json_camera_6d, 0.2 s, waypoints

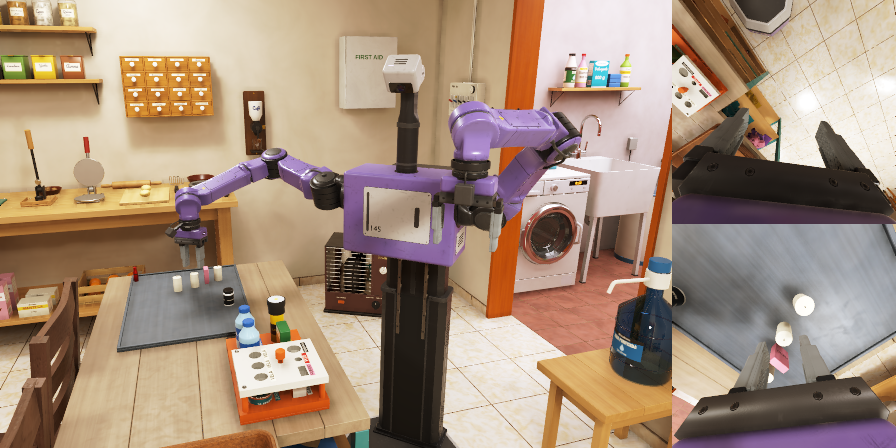R -470 130 1680, 0 96 28, -96 -7 26, 43. L 243 30 961, 0 96 29, 90 12 -42, 94. Base. Camera 1534, 0 -96 -29
{"right": {"position": [-0.470, 0.130, 1.680], "rotation": [-0.266, 0.275, -0.924, -0.964, -0.072, 0.256], "gripper": 0.043}, "left": {"position": [0.243, 0.030, 0.961], "rotation": [0.440, -0.258, 0.860, 0.898, 0.124, -0.422], "gripper": 0.094}, "base": [0.000, 0.000, 0.000]}

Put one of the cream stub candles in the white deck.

{"right": {"position": [-0.471, 0.155, 1.687], "rotation": [-0.266, 0.274, -0.924, -0.964, -0.072, 0.256], "gripper": 0.043}, "left": {"position": [0.243, 0.031, 0.960], "rotation": [0.440, -0.258, 0.860, 0.898, 0.123, -0.422], "gripper": 0.094}, "base": [0.000, 0.000, 0.001]}
